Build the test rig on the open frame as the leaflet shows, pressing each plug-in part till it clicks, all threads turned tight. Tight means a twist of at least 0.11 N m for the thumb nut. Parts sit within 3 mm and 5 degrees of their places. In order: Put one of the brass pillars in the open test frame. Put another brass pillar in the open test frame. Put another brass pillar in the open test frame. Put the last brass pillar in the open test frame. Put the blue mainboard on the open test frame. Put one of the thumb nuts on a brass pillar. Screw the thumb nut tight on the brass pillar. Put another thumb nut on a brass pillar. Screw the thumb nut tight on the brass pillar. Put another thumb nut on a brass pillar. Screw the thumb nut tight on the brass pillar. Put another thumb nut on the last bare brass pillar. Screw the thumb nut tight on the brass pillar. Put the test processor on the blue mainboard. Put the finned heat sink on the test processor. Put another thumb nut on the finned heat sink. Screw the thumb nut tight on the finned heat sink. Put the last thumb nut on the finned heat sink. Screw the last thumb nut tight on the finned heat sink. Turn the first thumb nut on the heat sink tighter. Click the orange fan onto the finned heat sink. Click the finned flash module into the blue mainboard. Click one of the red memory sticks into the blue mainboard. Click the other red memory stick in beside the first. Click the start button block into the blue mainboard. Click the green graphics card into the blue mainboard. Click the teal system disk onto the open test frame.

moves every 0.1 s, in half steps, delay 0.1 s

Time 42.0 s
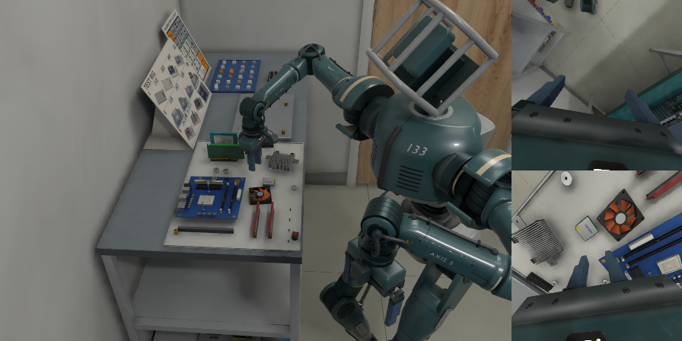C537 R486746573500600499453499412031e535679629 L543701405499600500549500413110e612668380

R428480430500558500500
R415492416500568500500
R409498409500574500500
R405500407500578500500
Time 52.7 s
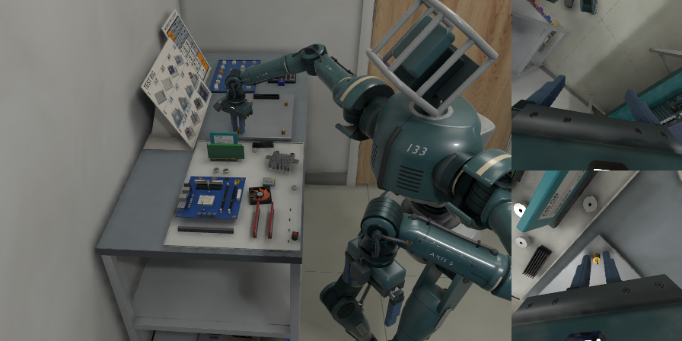C537 R469758645500600500420500560023e538680630 L543701405499600500549500413110e612668380

R498436494500500500538
R495436480498496500500
R492448460498494500500
R485468437498490500500e500504500
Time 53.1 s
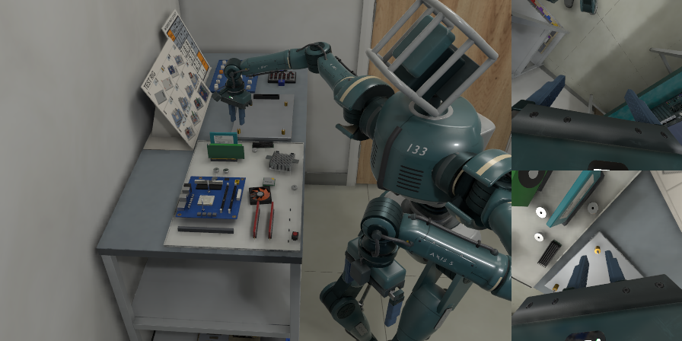C537 R468746644500600499419500559036e541679631 L543701405499600500549500413110e612668380

R479486415498486502500
R474498393498482502500
R472500379496480502500
R471500373496480500500
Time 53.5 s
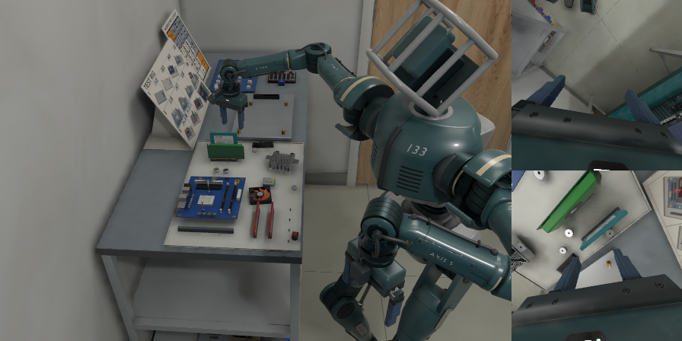C537 R465742630499600498415500552061e539679630 L543701405499600500549500413110e612668380

R471500375496480500500
R471500373496480502500
R471500373494480502500
R471500373494478500500
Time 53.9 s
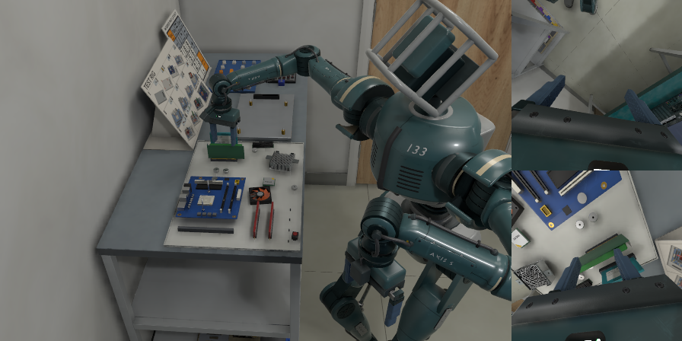C537 R458742600498600496407500537061e529680627 L543701405499600500549500413110e612668380

R471500373494478500500
R471500373496480502500
R473500377496480502500
R476504385496482500500e435504445
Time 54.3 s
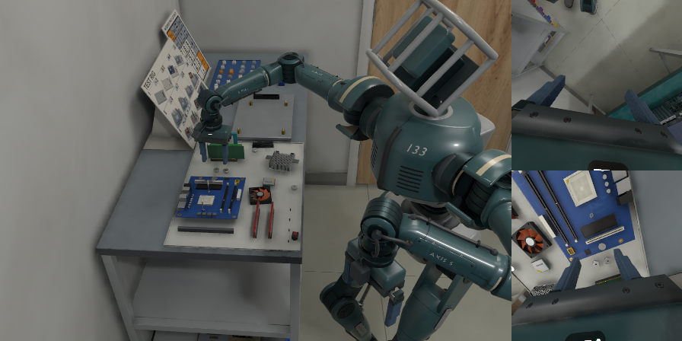C537 R452742573498600492403500522061e515682618 L543701405499600500549500413110e612668380

R479510403496484500500e443498447
R482524425496488500500e458502454
R487540447498492500500e470514464
R494542470498494500500e483514479
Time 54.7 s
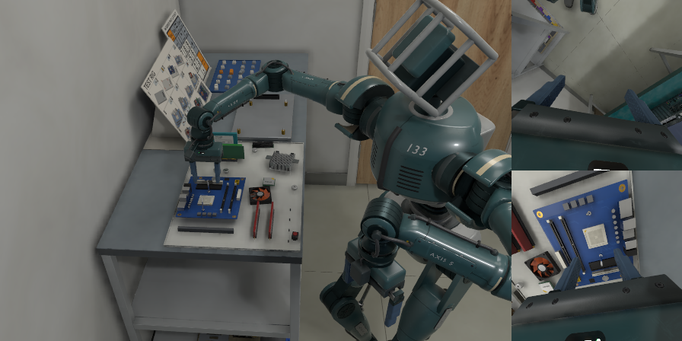C537 R447744552500599490401501511061e503683607 L543701405499600500549500413110e612668380

R497530488
R500516496
R500506500
hold
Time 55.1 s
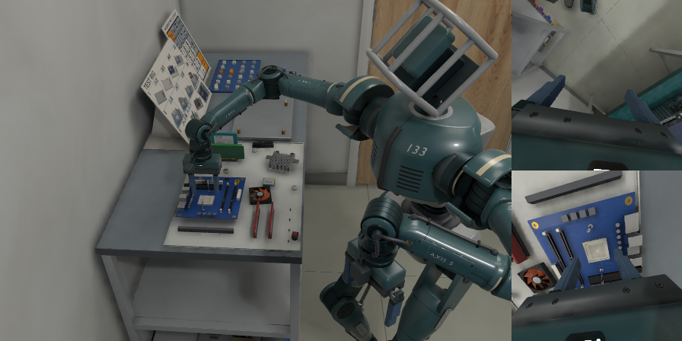C537 R446751548500599489400501508061e501685604 L543701405499600500549500413110e612668380

hold
R500500500
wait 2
R500506500
R500514500502500502500
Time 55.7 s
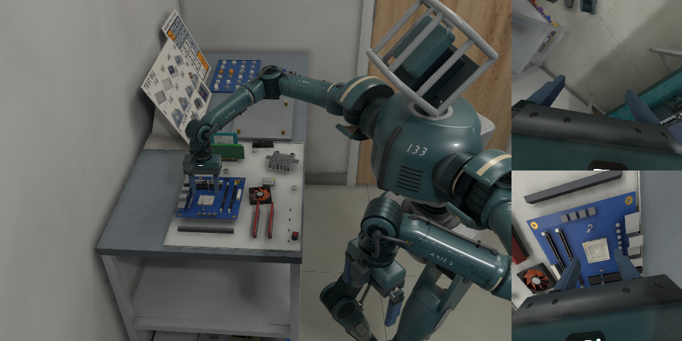C537 R446751548500599489400501508061e501685604 L543701405499600500549500413110e612668380

R500524500
R500528500
R500526502
R500518502
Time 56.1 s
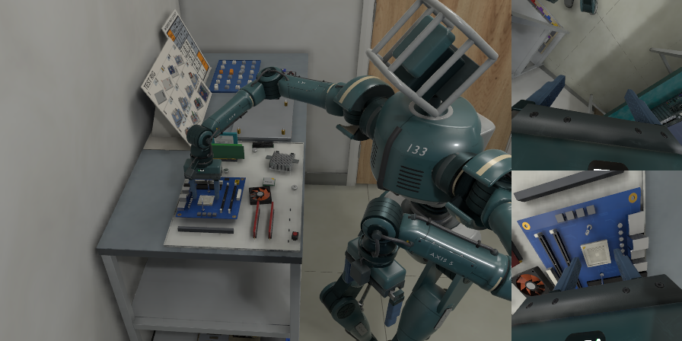C537 R446755548499599490400500508061e501686604 L543701405499600500549500413110e612668380

R500510500
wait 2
R500500500500500500460
R500500500500500500460
R500500500500500500460
hold
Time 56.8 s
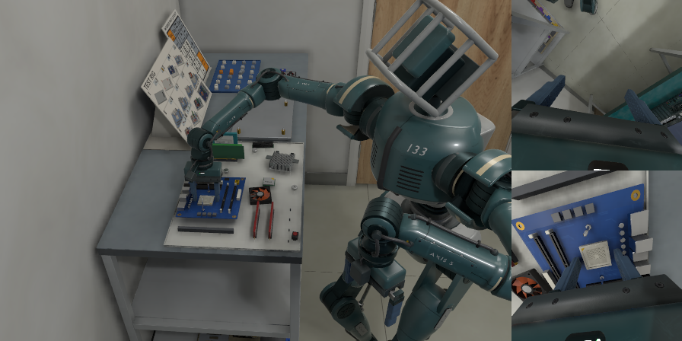C537 R446758548499599490400500508061e500687603 L543701405499600500549500413110e612668380

hold
R500500500500500500460
R500500500500500500490
R500500500500500500490
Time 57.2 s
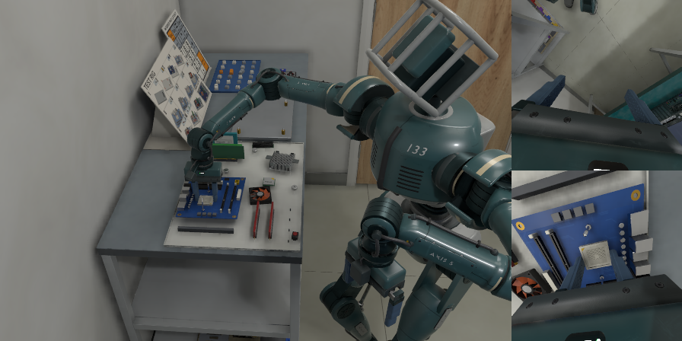C537 R446758548499599490400500508047e500687603 L543701405499600500549500413110e612668380

R500500500500500500490
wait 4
R500490500
R502474502
R503448512
R509432528
R517428549
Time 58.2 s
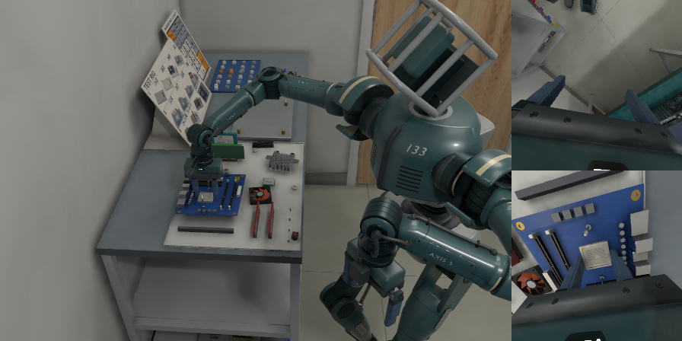C537 R447753549499599490400500508047e501685605 L543701405499600500549500413110e612668380

R524440569502500500500
R531464591
R538482608504500500500
R542494620
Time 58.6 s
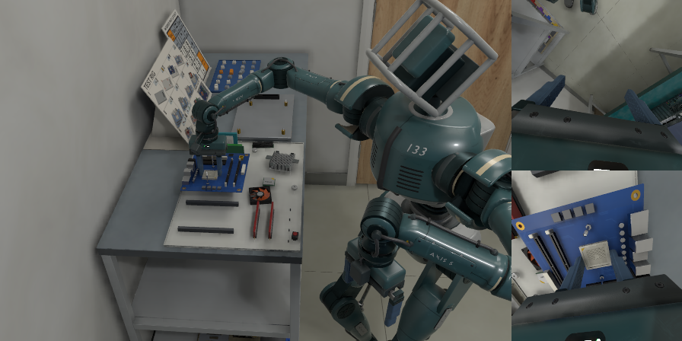C537 R451741563499600490400499508047e511682615 L543701405499600500549500413110e612668380

R544496622504500498500
R542498620504500498500
R542498622504500500500e578494540
R542498622504502500500e574498532
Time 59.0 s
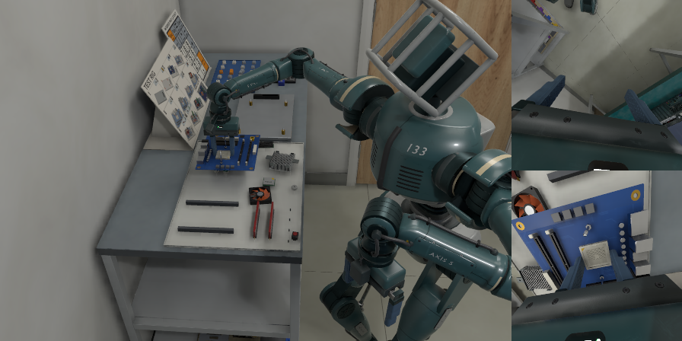C537 R461741588499600492400500508047e528680626 L543701405499600500549500413110e612668380

R544498622504502500500e573498526
R544498620504500500500e569496520
R542498620504500500500
R542498622506500500500
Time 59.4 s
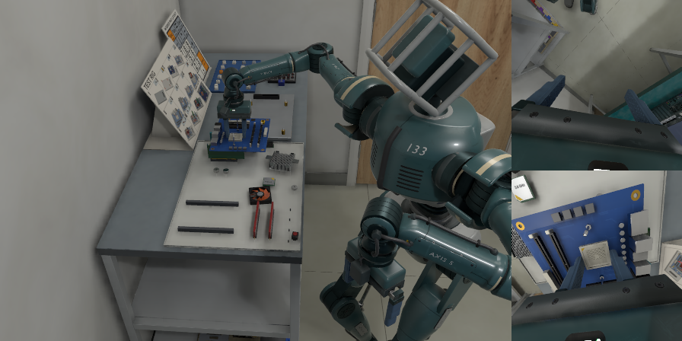C537 R470741614499600494400499508047e544679632 L543701405499600500549500413110e612668380

R542498622
R544496620504500500500e538502506
R544498618
R540502608504502500500
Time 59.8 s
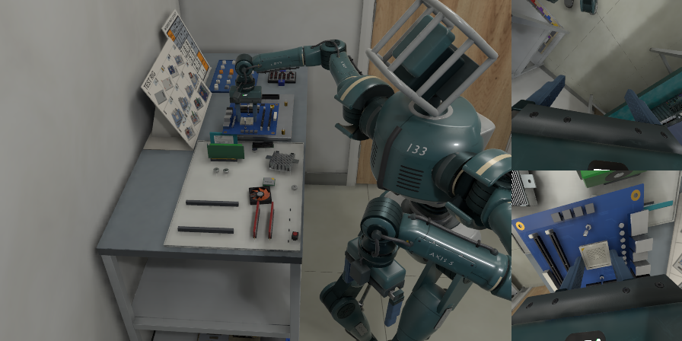C537 R479741640499600496400499508047e554678633 L543701405499600500549500413110e612668380

R533506594
R524522571504500500500
R519536549
R509536526504500500500
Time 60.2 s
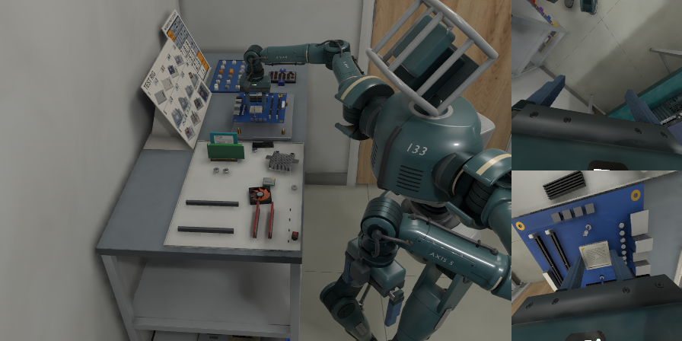C537 R486744660499600498400499508047e556679634 L543701405499600500549500413110e612668380

R505524512
R500512502
R500504500
hold
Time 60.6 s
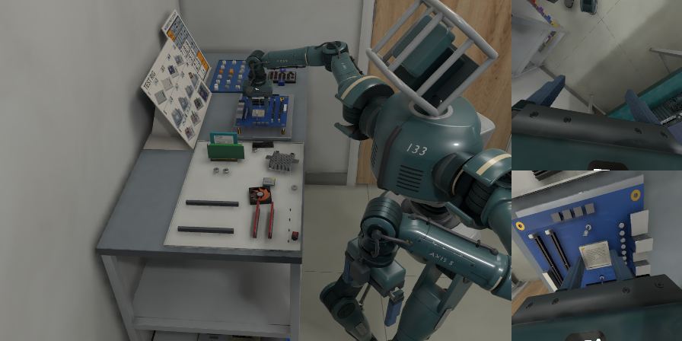C537 R488750663499600499400499509047e555680633 L543701405499600500549500413110e612668380

hold
hold
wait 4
R500500498
R500504498e502506502
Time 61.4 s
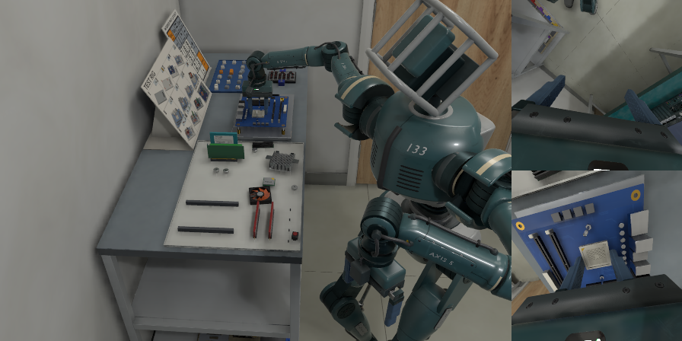C537 R488751663499600499400499509047e555680633 L543701405499600500549500413110e612668380

R500506498e500510498
R500506500
R502506500
R500504498
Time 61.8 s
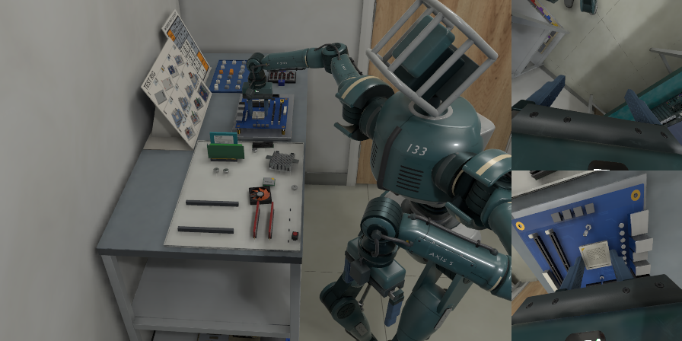C537 R488753663499600499400499509047e555681633 L543701405499600500549500413110e612668380

R500504498
R500504500
R500502500
hold
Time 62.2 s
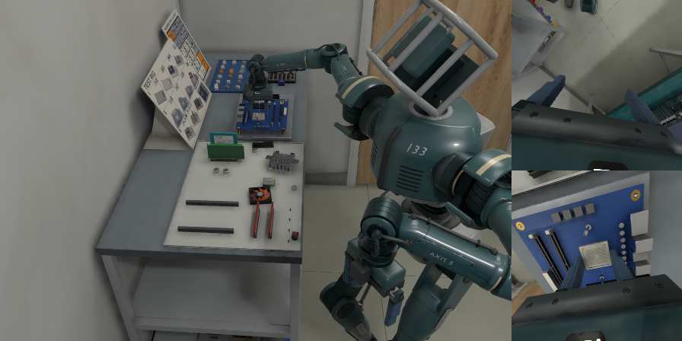C537 R488754663499600499400499508047e555681633 L543701405499600500549500413110e612668380

hold
R500500500
R500502500
R500504500
R500502500
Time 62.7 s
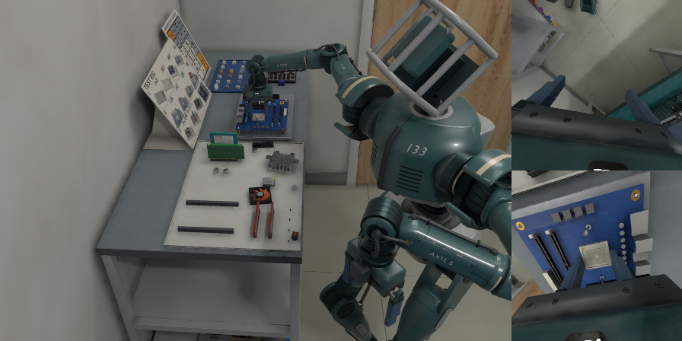C537 R488755663499600499400499508047e554682633 L543701405499600500549500413110e612668380

R500502500
hold
R500500498500498500500
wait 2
R500502500500500500512
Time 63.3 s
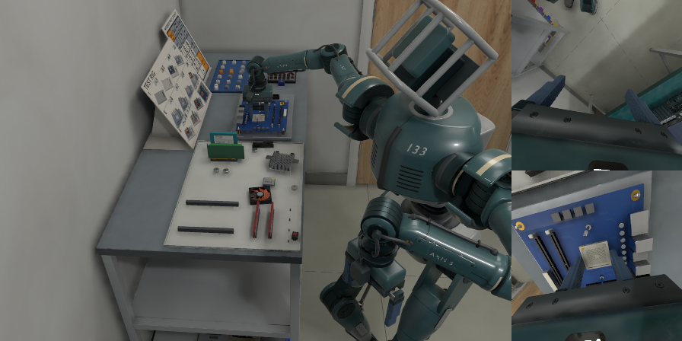C537 R488756663499600500400499508047e554682633 L543701405499600500549500413110e612668380

hold
R500502500
hold
hold
hold
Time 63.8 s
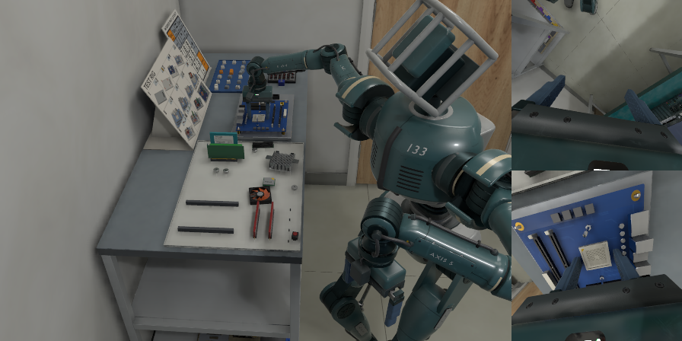C537 R488756663499600500400499508059e554682633 L543701405499600500549500413110e612668380

R500490500
R500478500
R500472496
R501474490500500500475
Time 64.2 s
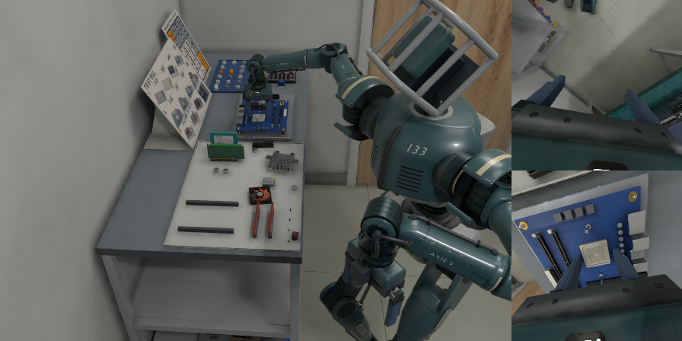C537 R487753663499600500400499508059e555681633 L543701405499600500549500413110e612668380

R499484474
R495494452
R494500426e516496501
R493500408e514500501
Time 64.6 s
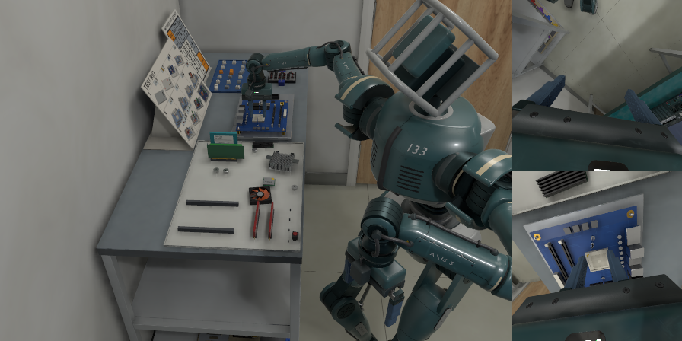C537 R487750655499600500400499508034e557679634 L543701405499600500549500413110e612668380

R490500390498498500500e508496500
R490500380e498496500
R492500386e492500500
R493500402
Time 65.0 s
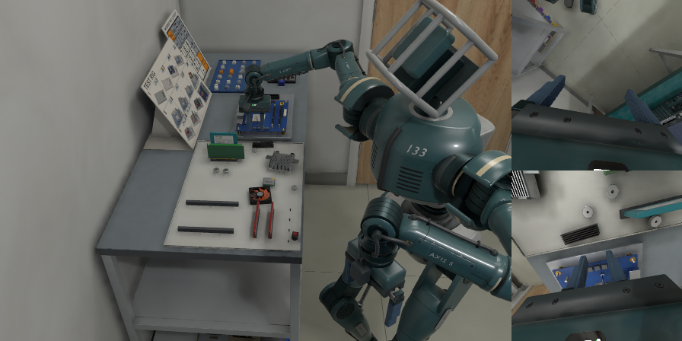C537 R486750635499600500400499507034e559679634 L543701405499600500549500413110e612668380

R496506424
R495510446
R496514470
R499518488
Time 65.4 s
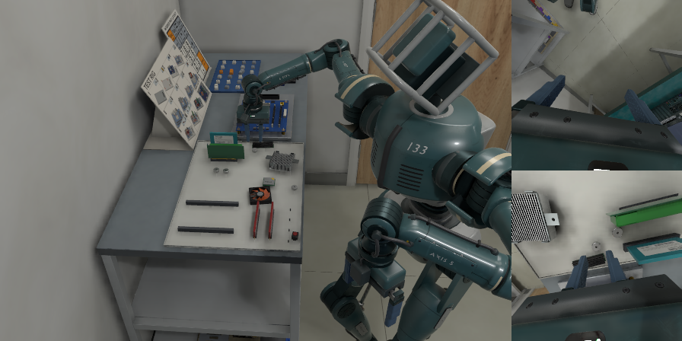C537 R484751618499600499400499507034e556678634 L543701405499600500549500413110e612667380

R500514496
hold
R500502502500500498500
R500500502
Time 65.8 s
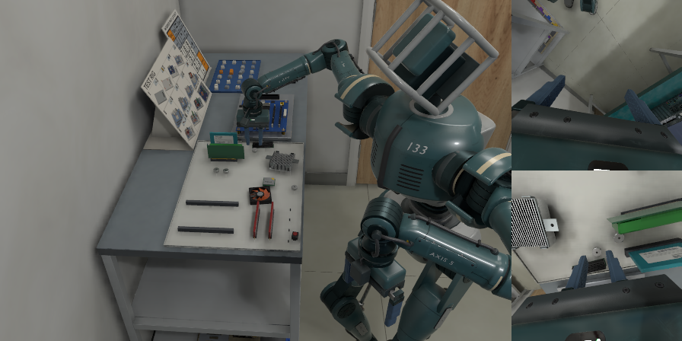C537 R484754617499600499400499507034e555678633 L543701405499600500549500413110e612667380

R500500500
hold
hold
R500506500
R500514500
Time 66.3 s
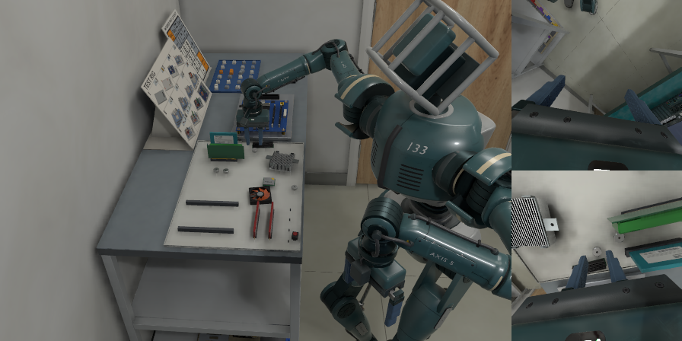C537 R484754617500600499400500507034e554678633 L543701405499600500549500413110e612667380

R500526500
R500534502
R500530502
R500520500
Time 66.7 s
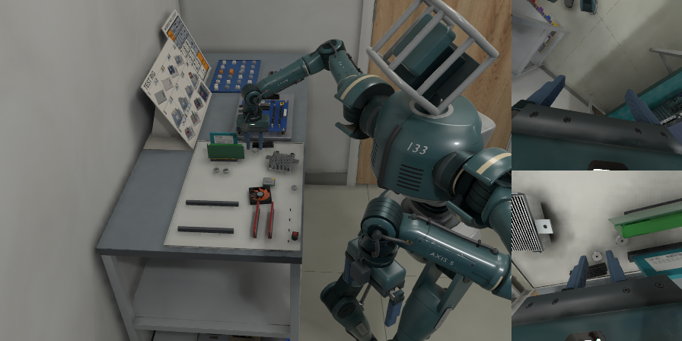C537 R484760617500600499400500508034e553678633 L543701405499600500549500413110e612667380

R500510500500500502500
R500504500
hold
hold
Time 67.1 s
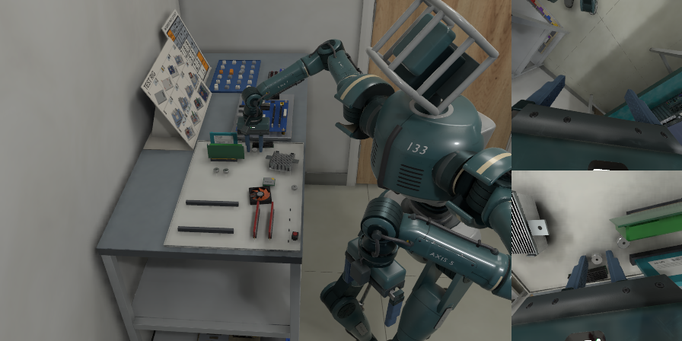C537 R484762617500600499400500508034e552678633 L543701405499600500549500413110e612667380

R500500500500498500466
hold
R500500500500500500500
hold
hold
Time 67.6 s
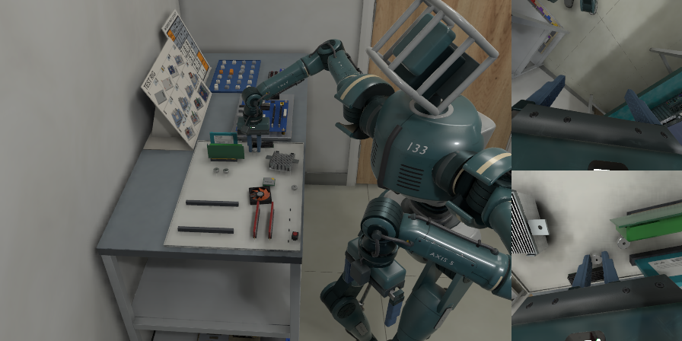C537 R484762617500600499400500507019e552678633 L543701405499600500549500413110e612667380

hold
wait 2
R500490500
R500476500
R498456504e512504501
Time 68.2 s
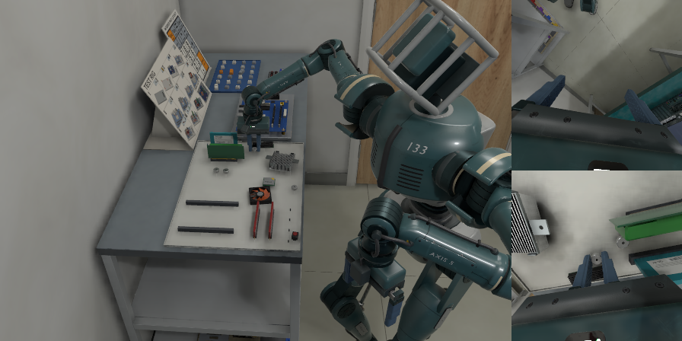C537 R484760617500600499400500507018e552678633 L543701405499600500549500413110e612667380

R493440512500498500500
R484442529500494500500
R474454547500490498500
R464472568500486500500
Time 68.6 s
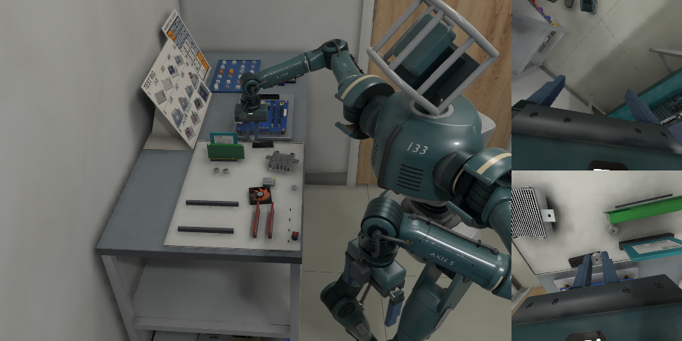C537 R482749621499600499400500504018e555678633 L543701405499600500549500413110e612667380

R454488583500482500500e466508496
R454498583500482500500e456508492
R458502574500484500500e456508492
R469504560502488500500
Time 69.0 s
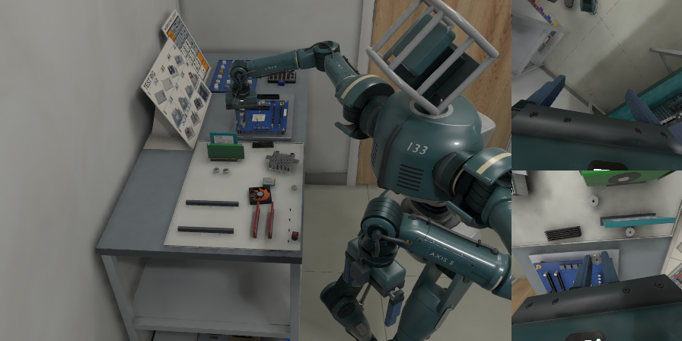C537 R474746636500600498400500493018e548679632 L543701405499600500549500413110e612667380

R478508541502492502500
R489516523
R494518508502498500500
R498514502
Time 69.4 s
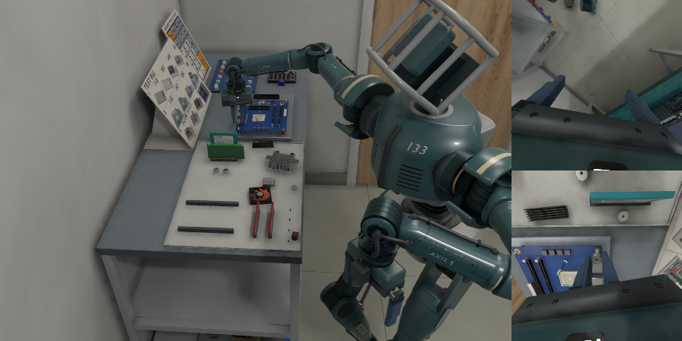C537 R469749645499600499401499487018e541679631 L543701405499600500549500413110e612667380

hold
R500502500
hold
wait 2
R500504500
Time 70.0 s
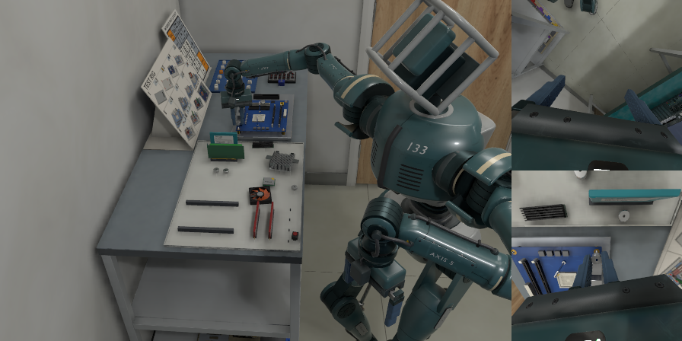C537 R469750646500600499401500486018e540679631 L543701405499600500549500413110e612667380

R500510498
R500512498
R502510500
R500508502
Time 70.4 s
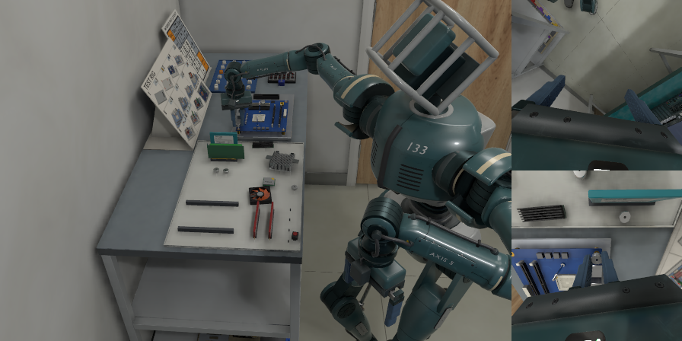C537 R468752645500600499401500486018e540679631 L543701405499600500549500413110e612667380

R500508502
R500510500
R500510500
R500506500
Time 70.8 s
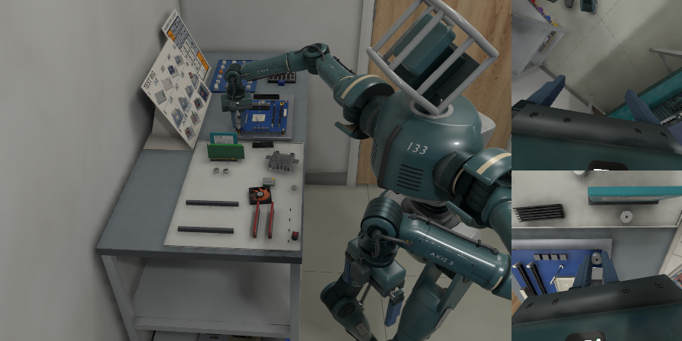C537 R469754645500600499401500486018e540680631 L543701405499600500549500413110e612667380

hold
hold
R500504500498500500510
R500504500498500500508
hold
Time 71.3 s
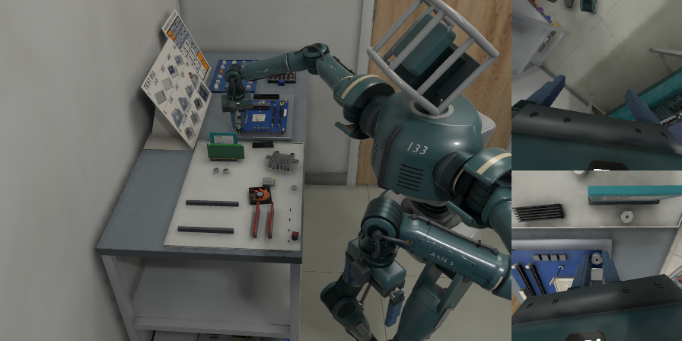C537 R469754645500600499401500487025e539680631 L543701405499600500549500413110e612667380

hold
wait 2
R500492500
R500486500
R500484500
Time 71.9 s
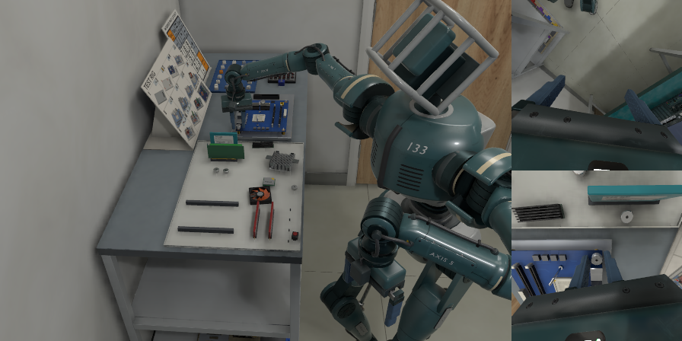C537 R469754645500600498401500486026e539680631 L543701405499600500549500413110e612667380

R502486500
R500490500
hold
R500500500
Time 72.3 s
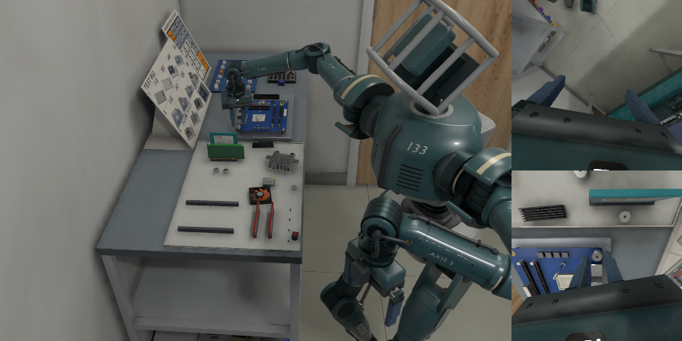C537 R469751645500600498401499486026e540679631 L543701405499600500549500413110e612667380

hold
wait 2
R500500500500454500482
R500500500500406500500e504504504
R500500500500386502500
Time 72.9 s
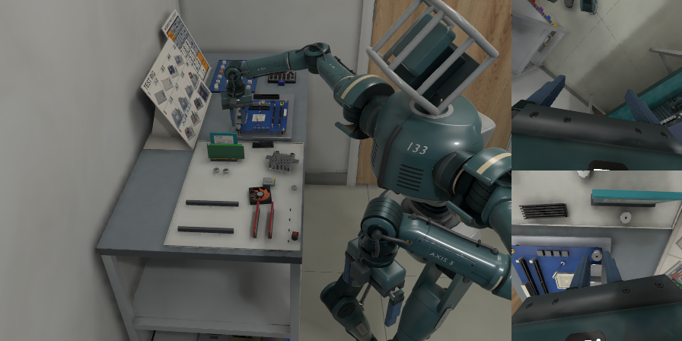C537 R469751645500600498403499474020e540679631 L543701405499600500549500413110e612667380

R500500500500394500500
R500500500500432500500
R498502500500474500500
R500506500
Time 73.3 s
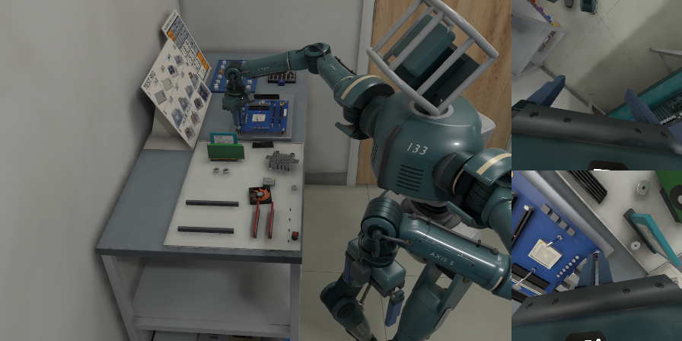C537 R469751645500600499443499418007e540679631 L543701405499600500549500413110e612667380

R500512500500508500500
R500510500500550500500e500506500
R500506500500594500500e500504502
R500506500500618500500
